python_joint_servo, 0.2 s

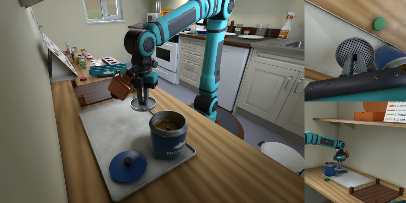R joints 14 0 106 0 74 -26, 632 -144 124, 1 0 -100, -20 98 0, 13. Camera 1075 169 440, -74 -45 -51, -51 86 -2
arm.servo_j([0.249, 0.000, 1.845, 0.005, 1.289, -0.449])
arm.gripper.move(0.013)

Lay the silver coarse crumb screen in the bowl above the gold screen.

arm.servo_j([0.182, 0.005, 1.770, 0.005, 1.361, -0.408])
arm.gripper.move(0.000)
